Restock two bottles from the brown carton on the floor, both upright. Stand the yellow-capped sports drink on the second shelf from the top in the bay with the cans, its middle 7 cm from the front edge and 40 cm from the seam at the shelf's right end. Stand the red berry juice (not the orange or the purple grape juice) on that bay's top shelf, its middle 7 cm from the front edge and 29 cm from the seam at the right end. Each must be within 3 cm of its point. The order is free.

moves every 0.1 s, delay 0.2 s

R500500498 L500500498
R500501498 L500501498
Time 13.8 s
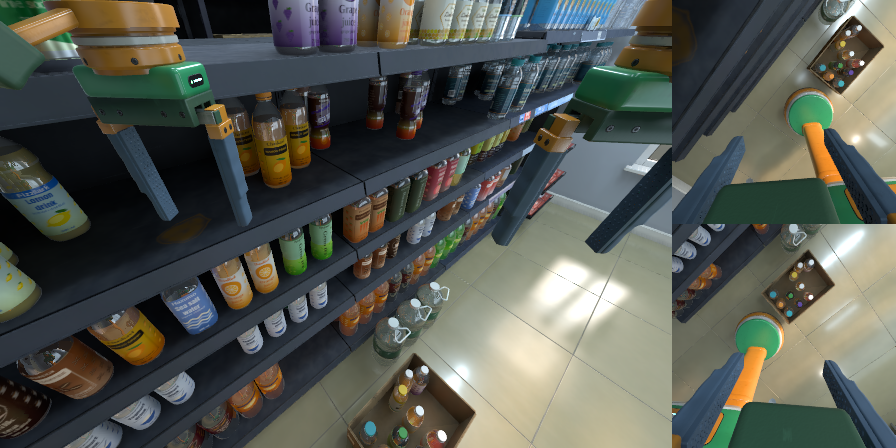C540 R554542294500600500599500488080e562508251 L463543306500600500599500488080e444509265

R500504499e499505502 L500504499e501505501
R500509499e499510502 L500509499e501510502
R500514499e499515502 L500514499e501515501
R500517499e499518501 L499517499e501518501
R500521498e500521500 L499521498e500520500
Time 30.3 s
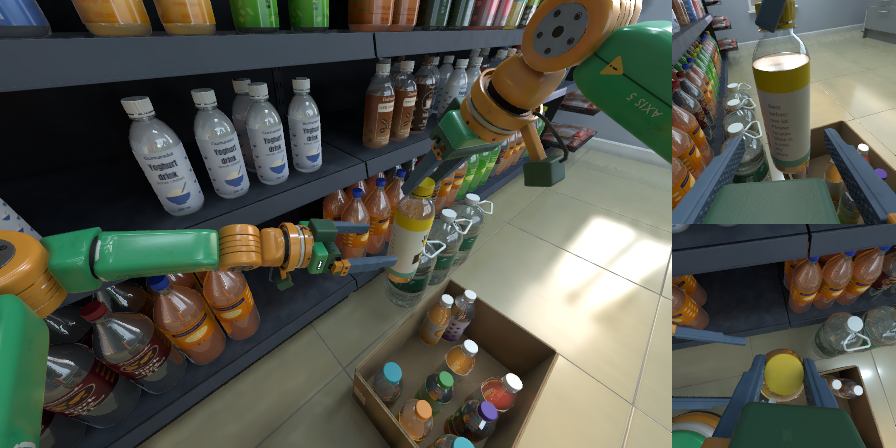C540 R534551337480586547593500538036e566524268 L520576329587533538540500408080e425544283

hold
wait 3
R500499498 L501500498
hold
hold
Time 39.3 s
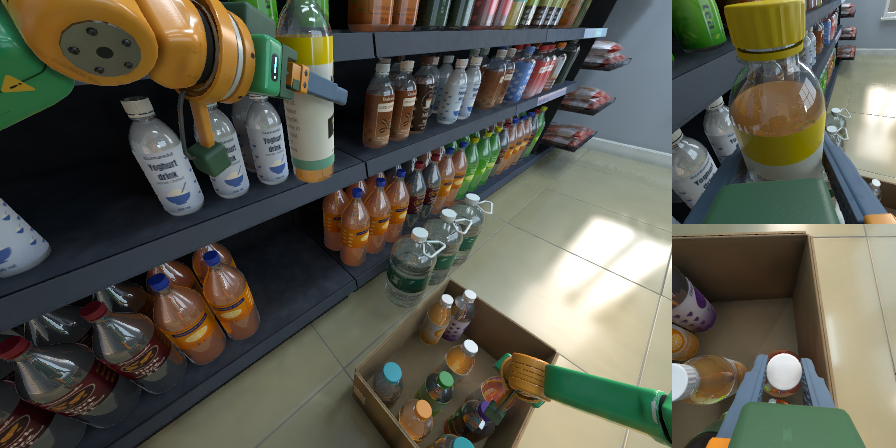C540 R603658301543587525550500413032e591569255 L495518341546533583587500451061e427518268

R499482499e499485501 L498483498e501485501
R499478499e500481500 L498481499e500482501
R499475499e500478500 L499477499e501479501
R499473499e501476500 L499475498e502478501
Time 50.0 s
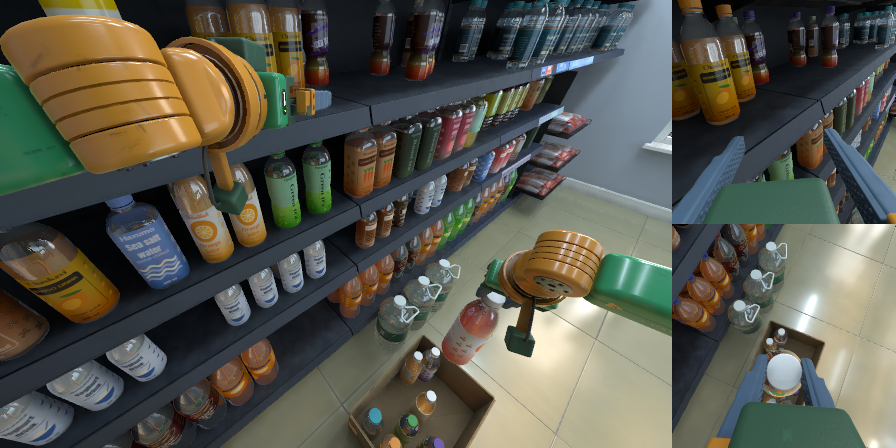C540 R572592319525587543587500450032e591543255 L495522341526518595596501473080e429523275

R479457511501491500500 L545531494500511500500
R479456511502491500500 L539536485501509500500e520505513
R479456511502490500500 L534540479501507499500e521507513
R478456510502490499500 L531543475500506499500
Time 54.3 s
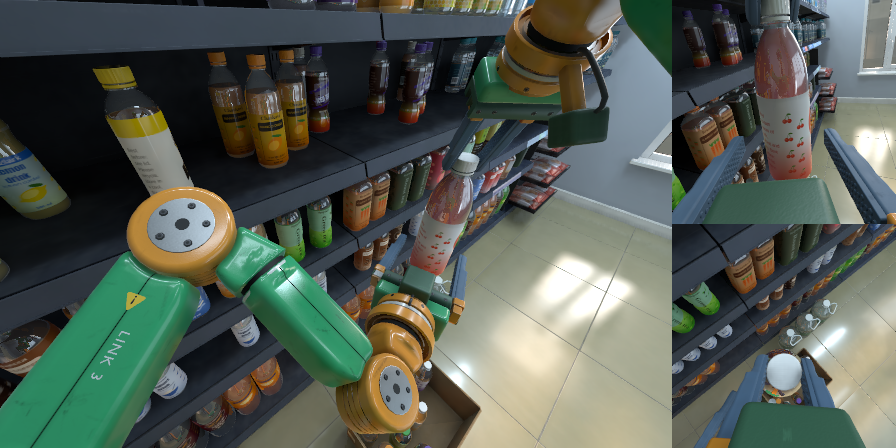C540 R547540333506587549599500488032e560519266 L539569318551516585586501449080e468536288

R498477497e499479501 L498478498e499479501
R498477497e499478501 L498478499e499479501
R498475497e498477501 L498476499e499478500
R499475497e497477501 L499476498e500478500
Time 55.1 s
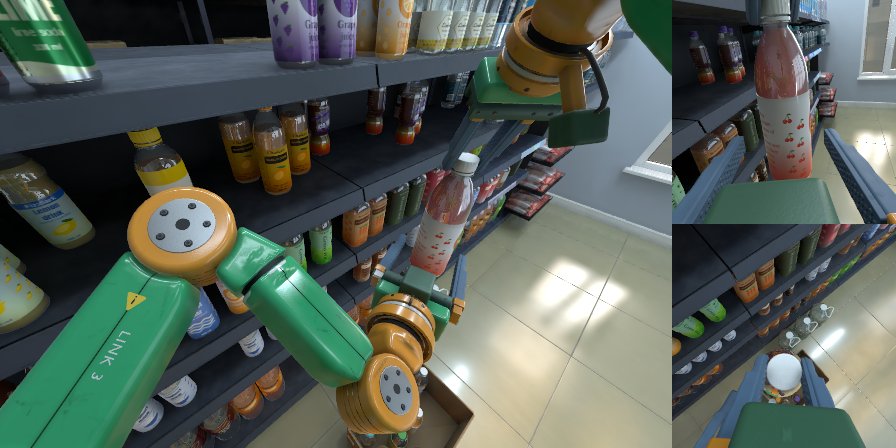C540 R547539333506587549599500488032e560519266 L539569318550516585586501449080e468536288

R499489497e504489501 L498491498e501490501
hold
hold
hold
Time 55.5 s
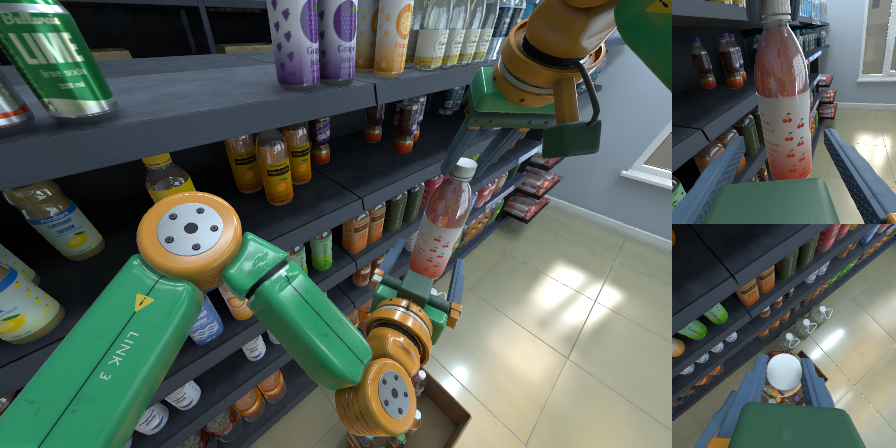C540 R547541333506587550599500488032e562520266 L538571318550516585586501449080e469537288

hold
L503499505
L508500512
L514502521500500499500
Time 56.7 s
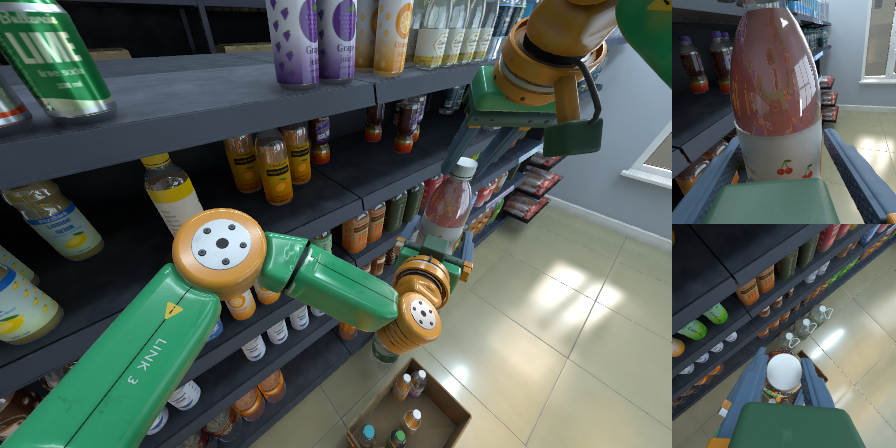C540 R547541333506587549599500488032e561520266 L550572336550515585586500449080e473542288

L498499498500500500471
hold
hold
L499499498
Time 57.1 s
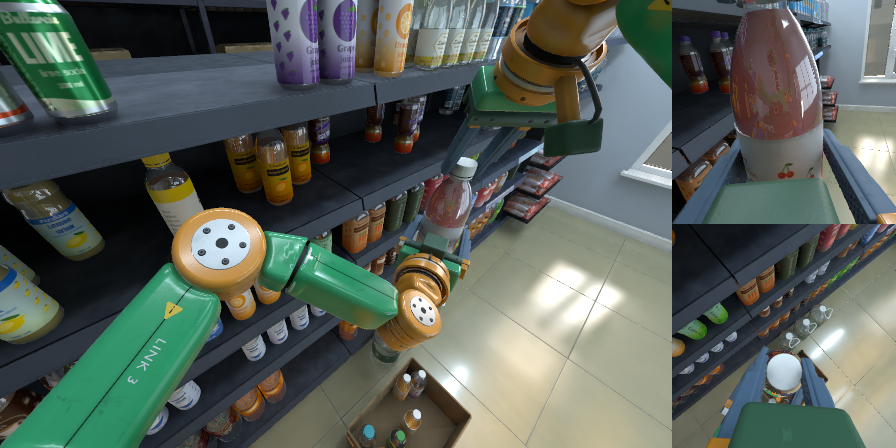C540 R547541333506587549599500488032e561520266 L550572336550516585586500449064e473541288

R498500498501500500528
hold
hold
hold
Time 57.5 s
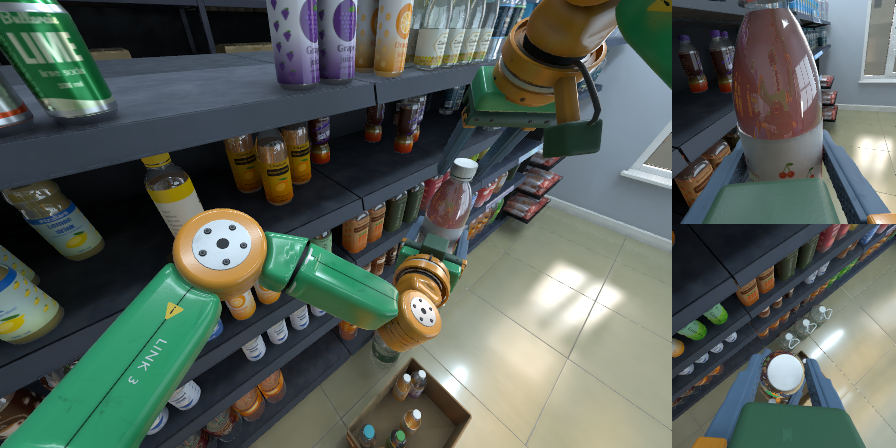C540 R547541333506586550599500488060e562520266 L550573336550516585586500449063e473542288

R498499497 L498497499
R498497496 L498498503
R497494493 L498497508
R497489489 L496495516500499500500
R497486485 L491491522500497500500
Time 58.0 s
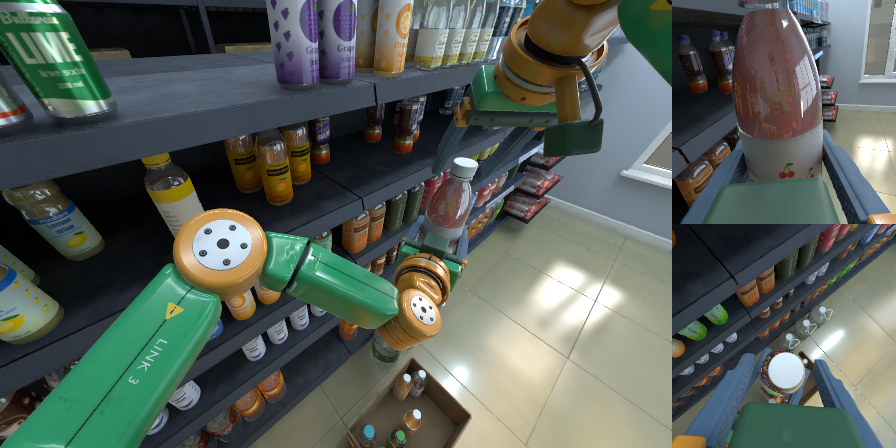C540 R547540332506586550599500488060e561519266 L550572337550516585586500449063e473542288

R496488479 L479484524501493499500
R495492473 L468475523501490499500
R495496470499500500500 L459468522500487500500
R495498470e512496488 L454465521500485500500
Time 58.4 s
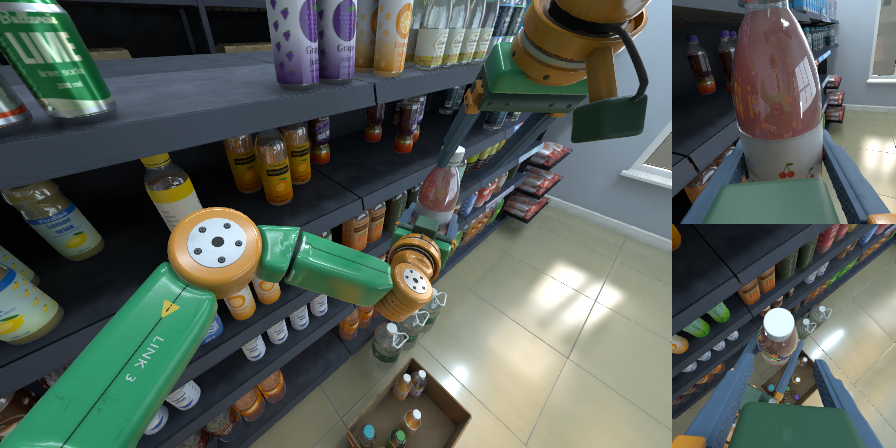C540 R546535324506586550599500488060e563517262 L543567348543516589590500456063e469539288

R496500476e509496489 L452465520501485499500
R498501484e505498493 L453464518501485499500
R498501492e502500497 L457462512501487499500
L462459504501489500500
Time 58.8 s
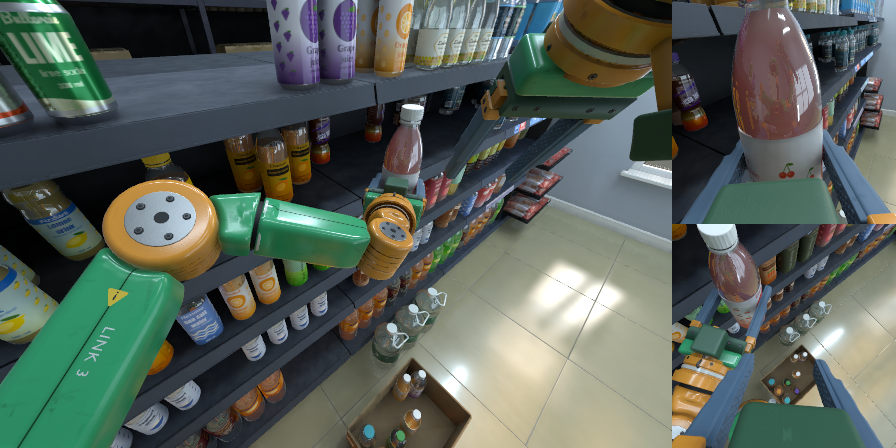C540 R545535316506586550599500488060e569515257 L525553358524516596597500476063e462532288

R499500497 L467454493501491500500
L470450485501493500500
L473448481501494499500
L474448481501494499500
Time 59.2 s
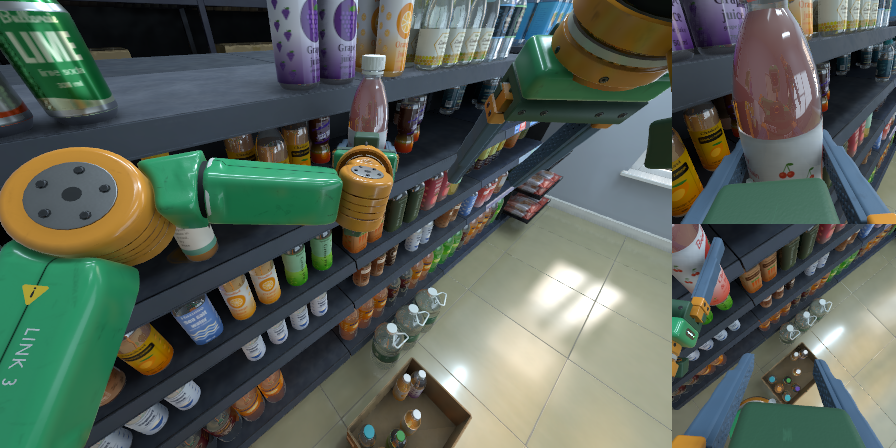C541 R545535315506587550599500488060e569515256 L512538358512517598599500488063e455522282

R499500498 L474448481501494500500
L474448482501495500500
L474449482502495500500
L474449482502494500500
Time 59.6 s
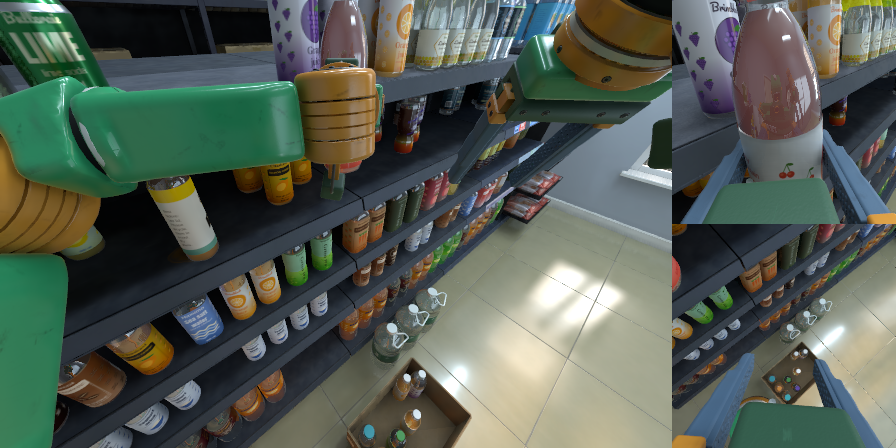C540 R545535315506587550599500488060e569515257 L500514351503517598600500496063e450514275

L473450483501494500500
L472455486501495499500
L467466496502494499500
L461479508502494500500
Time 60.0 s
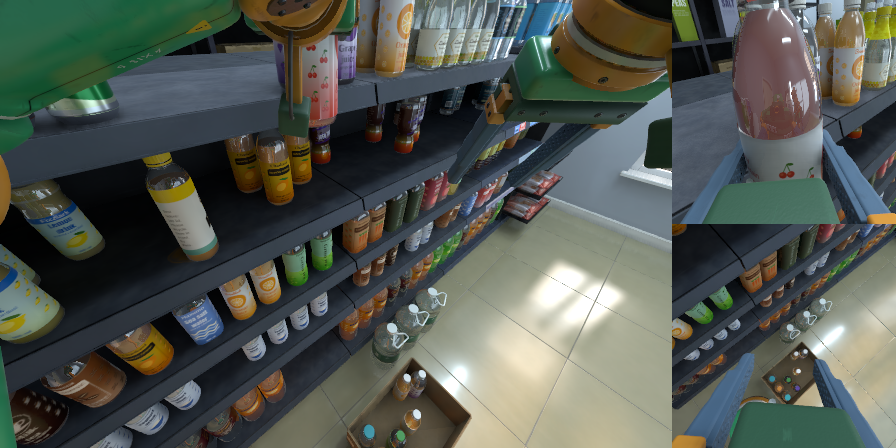C540 R545535315506587550599500488060e569515257 L490497345497517598600500503063e450509268

L455492520501494500500
L452501527500494500500
L452505528500494500500
L455505525501495500500
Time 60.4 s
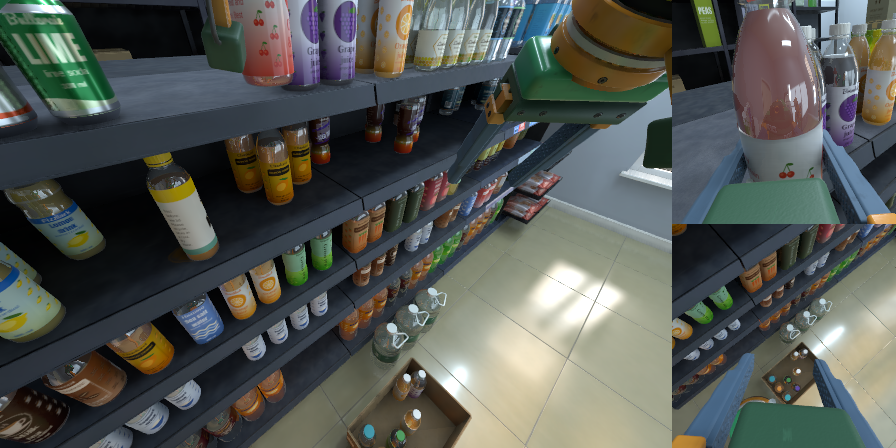C540 R545535316506587550599500488060e569515257 L471490353488516598599500512063e445511269

L463504519501496500500
L472504514
L483503508
L492501504
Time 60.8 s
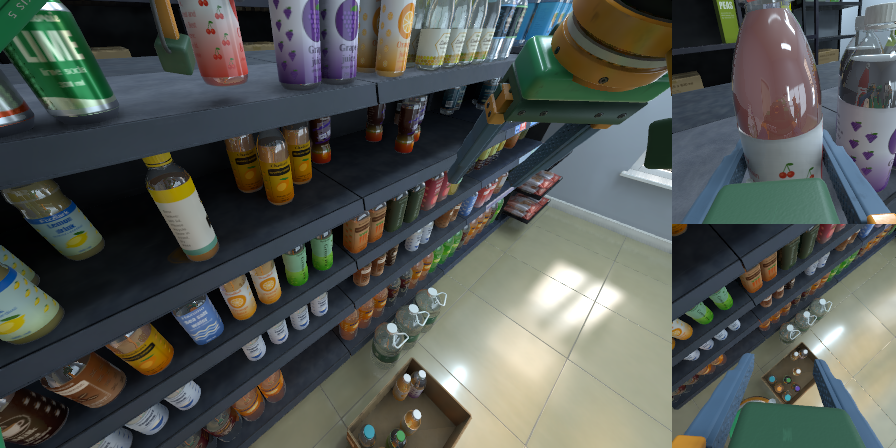C540 R545535315506587550599500488060e570515256 L456493362483516597598500518063e441515272

L498500500
hold
hold
hold
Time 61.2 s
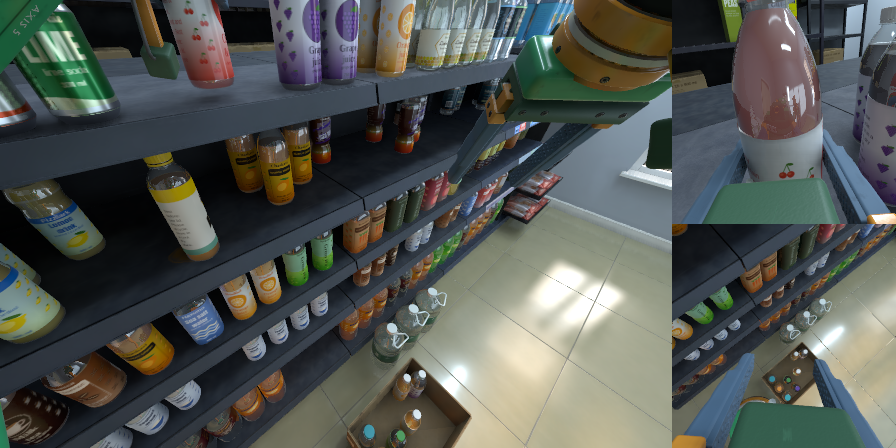C540 R545535315506587550599500488060e569515257 L452494365482516597598500518063e439516273

hold
hold
R501500497 L502499496
R502500496 L503499496
R502500495 L503499496
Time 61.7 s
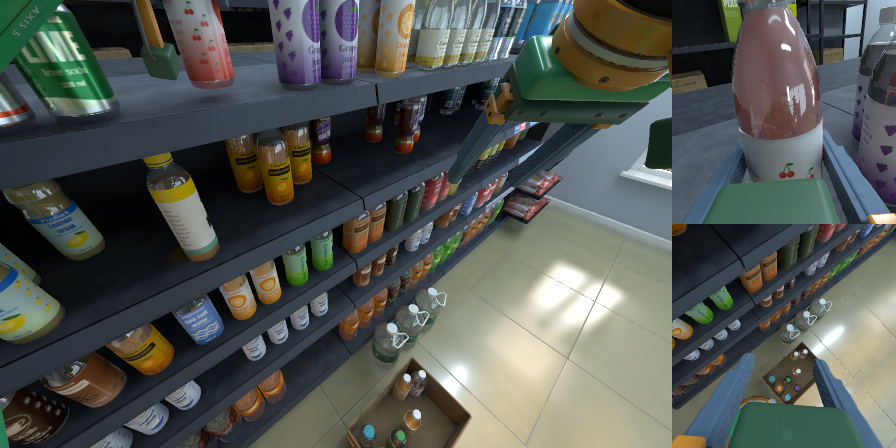C540 R545535315506587550599500488060e569515257 L452494364482516597598500518063e439516273

L503498496
R501500497
hold
hold
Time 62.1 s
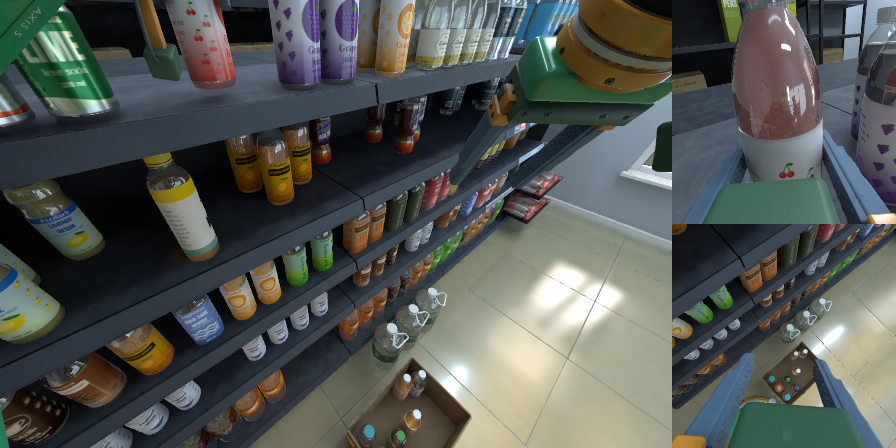C540 R545535315506587550599500488060e570515256 L453494364482516597598500518063e439516273

L500501497
L501502497
L501503497
L501503497
L501503496
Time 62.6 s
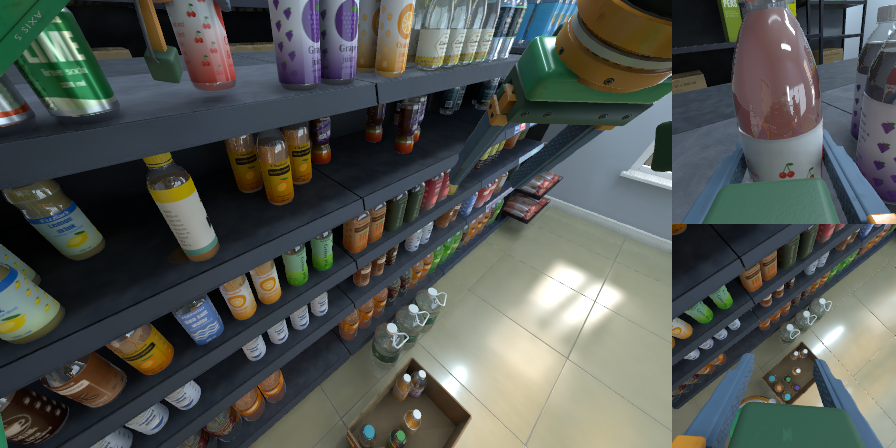C540 R545535315506587550599500488060e570515256 L453495364482515597598500518063e439516273

L501502496
L501502497
L501503497
L501503497
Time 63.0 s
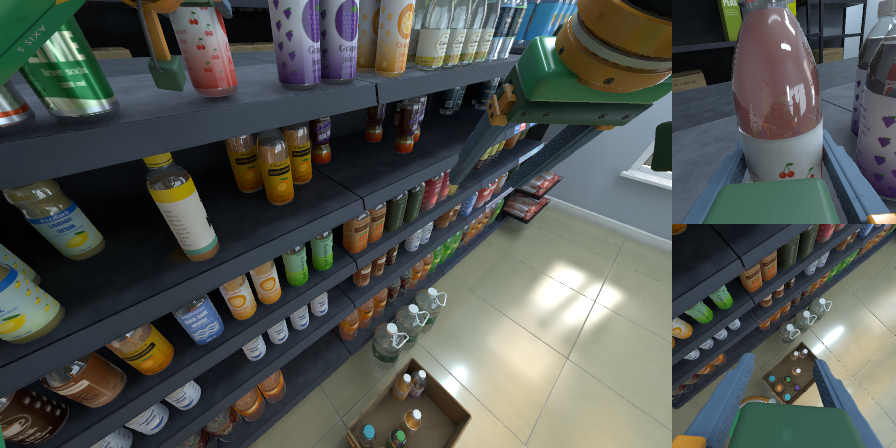C540 R545535315506587550599500488060e570515256 L453496364482515597598500518063e437517273

L501503497
L501502497
L501498497
hold
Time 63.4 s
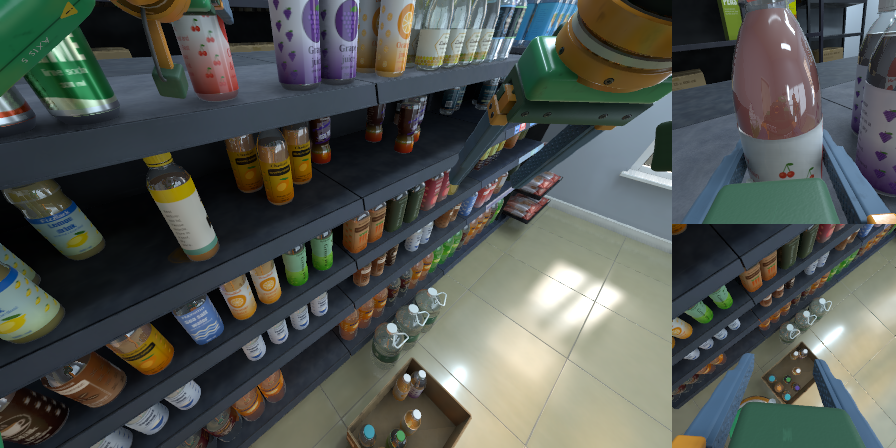C540 R545535315506587550599500488060e570515256 L453498364482515597598500518063e436517273

hold
hold
hold
hold
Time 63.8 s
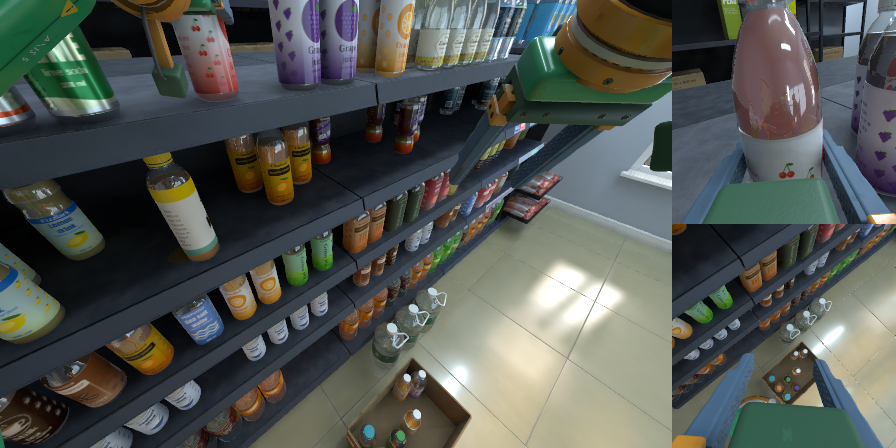C540 R545535315506587550599500488060e570515256 L453498364482516597598500518063e436517273

L501499497500500500516
hold
hold
hold
hold
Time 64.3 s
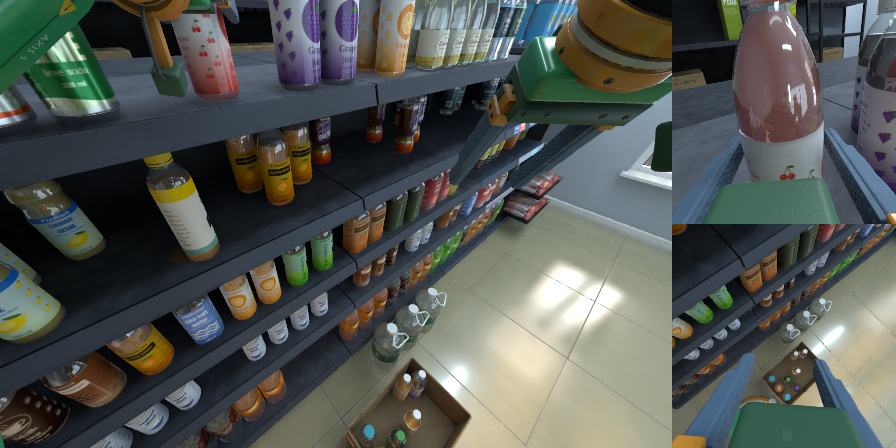C540 R545535315506587550599500488060e570515257 L453497364482516597598500518079e436517273

L500499496
L501496489
L503490479499499500500
L506485470
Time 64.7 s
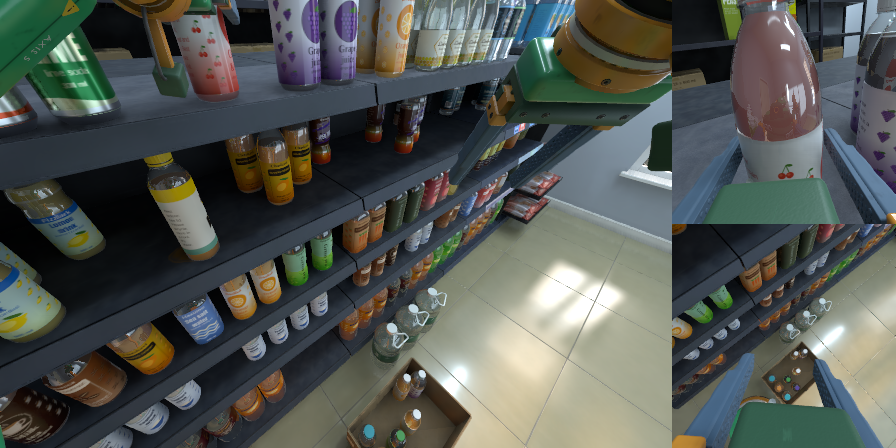C540 R545535315506587550599500488060e569515257 L453497363482516597598500518079e436517272

L510483465498500500500
L514483464
L520487467498500499500
L526492472
